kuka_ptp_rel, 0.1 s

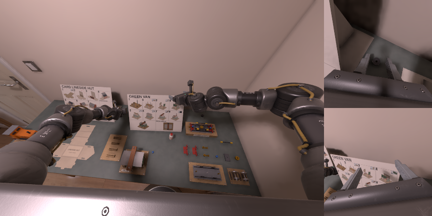R joints 81 31 -104 108 -17 -50 -73, 644 -73 330, 78 36 -50, 42 -91 0, 94. L joints 62 27 -117 49 -9 -24 -55, 719 382 50, 69 15 -71, 21 -98 0, 45. Torso joints 934. Base. Camera 127 4 806, 64 3 -76, 4 -100 0

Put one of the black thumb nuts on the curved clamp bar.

R: PTP_REL {A1 0.01, A2 -0.01, A3 0.01, A4 0.08, A5 -0.04, A6 -0.09, A7 0.04}
L: PTP_REL {A1 -1.23, A2 -1.33, A3 0.04, A4 -3.13, A5 0.68, A6 1.43, A7 -0.11}
